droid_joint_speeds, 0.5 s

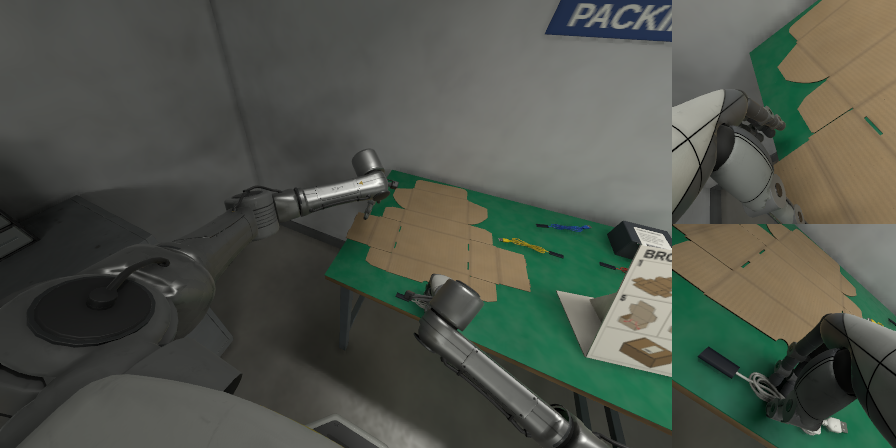R joints 29 26 -61 112 3 -87 70, 547 -48 817, -1 0 -100, 100 5 -1, 12, tips 15 30 135, 25 61 136, 6 56 136, -11 55 131. L joints 54 35 -53 75 40 -70 52, 787 222 885, -13 -1 -99, -99 -9 14, 104, tips 9 10 133, 25 -112 135, 7 -113 135, -11 -113 131. Torso joints 770. Base. Head 27 45. Camera 128 38 1471, 63 32 -71, 45 -89 0

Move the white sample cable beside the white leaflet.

[0.06, 0.06, 0.06, 0.16, 0.10, -0.14, -0.02, 0.99, 0.003, 0.033, -0.010, -0.004, -0.009, -0.008, 0.000, -0.007, -0.006, 0.000, -0.007, -0.003, 0.00, 0.01, 0.00, 0.02, 0.00, -0.01, 0.01, 0.00, 0.000, 0.000, 0.000, 0.000, 0.000, 0.000, 0.000, 0.000, 0.000, 0.000, 0.000, 0.000, -0.001, 0.000, 0.000, 0.000, 0.00, 0.00]
